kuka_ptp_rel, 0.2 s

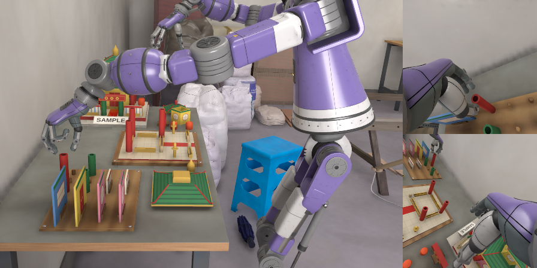R joints 69 67 -43 95 90 -71 -19, 495 -319 1108, 0 0 -100, 77 64 1, 96, tips 15 -12 123, 21 106 124, 4 106 125, -13 107 122. L joints 78 31 -71 46 43 -51 50, 665 328 920, 0 0 -100, -91 -42 0, 32, tips 15 -23 124, 24 -71 125, 6 -70 126, -10 -40 66. Torso joints 515. Base. Camera 224 1347 1346, 7 -94 -33, -99 -9 5

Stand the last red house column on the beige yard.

R: PTP_REL {A1 0.02, A2 -0.06, A3 -0.01, A4 -0.09, A5 -0.01, A6 -0.02, A7 -0.04}
L: PTP_REL {A1 -0.85, A2 -1.51, A3 0.07, A4 -2.88, A5 -0.26, A6 1.97, A7 -0.48}
L: GRIP(22.8)
L: SET_thumb({thumb_x 0.1, thumb_y -4.1, thumb_z 0.0})
L: SET_index({index_x 0.0, index_y 4.7, index_z -0.5})
L: SET_middle({middle_x 0.0, middle_y 4.0, middle_z 0.0})
